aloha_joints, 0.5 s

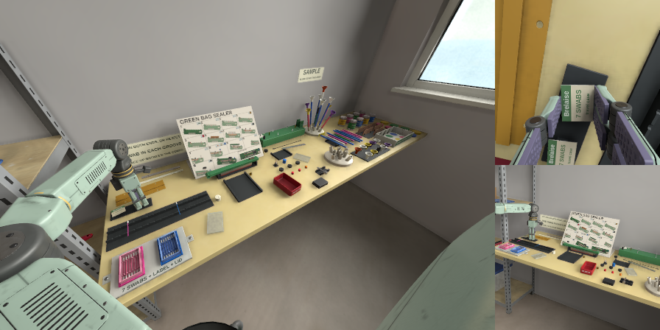R joints -42 99 96 66 81 88 50, 860 108 29, 1 2 -100, -96 -29 -1, 37. Torso joints 573. Base. Camera 231 -44 558, 69 -41 -59, -51 -86 0
[-0.733, 1.724, 1.683, 1.149, 1.406, 1.536, 0.875, 0.31, 0.573, 0.000, 0.000, 0.000]

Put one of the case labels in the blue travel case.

[-0.745, 1.750, 1.666, 1.171, 1.391, 1.557, 0.863, 0.28, 0.573, 0.000, 0.000, 0.000]
